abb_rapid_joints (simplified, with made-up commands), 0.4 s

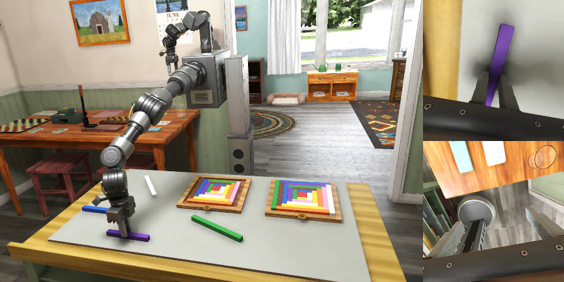R joints -24 139 38 123 -66 38 157, 414 -349 437, 0 0 -100, 0 -100 0, 110. L joints 25 84 -85 42 -38 36 -116, 156 854 39, 0 0 -100, -2 -100 0, 19. Torso joints 780. Base. Camera -449 1636 711, 28 -89 -35, -96 -27 -8
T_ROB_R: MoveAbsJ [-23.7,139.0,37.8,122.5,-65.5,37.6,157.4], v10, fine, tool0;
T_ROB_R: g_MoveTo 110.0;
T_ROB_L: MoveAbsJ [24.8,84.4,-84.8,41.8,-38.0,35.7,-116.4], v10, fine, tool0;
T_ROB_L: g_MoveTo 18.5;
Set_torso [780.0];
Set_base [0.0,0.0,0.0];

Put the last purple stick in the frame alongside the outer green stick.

T_ROB_L: MoveAbsJ [25.2,84.9,-84.7,42.4,-38.5,35.5,-116.7], v10, fine, tool0;
T_ROB_L: g_MoveTo 11.1;
Set_base [0.2,0.0,0.0];
